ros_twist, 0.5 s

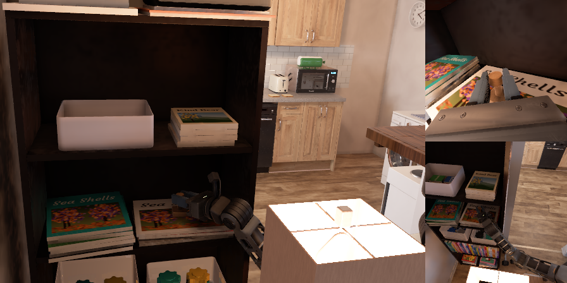R 906 -415 91, 56 -82 -11, -82 -57 2, 28. Camera 1129 773 659, -25 -92 -30, -97 24 5

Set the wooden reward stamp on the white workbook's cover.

twist: {linear: {x: 0.000, y: 0.000, z: -0.001}, angular: {x: 0.00, y: 0.00, z: -0.02}}
gripper: {position: 0.056}
